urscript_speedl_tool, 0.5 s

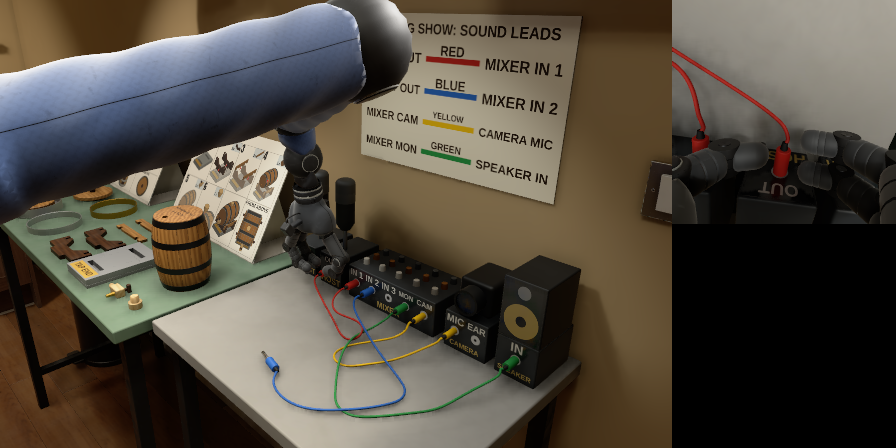R -37 548 1083, 11 99 10, -74 1 67, 26, tips 0 -25 158, 15 24 160, -15 24 160. Camera 595, 0 37 93, 100 0 0

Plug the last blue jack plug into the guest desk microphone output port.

speedl(in_tool([0.153, -0.073, -0.065, -0.02, 0.05, -0.66]), a=5)
rq_move(211)
set_thumb([0.000, 0.000, 0.000])
set_index([0.000, 0.000, 0.000])
set_middle([0.000, 0.000, 0.000])
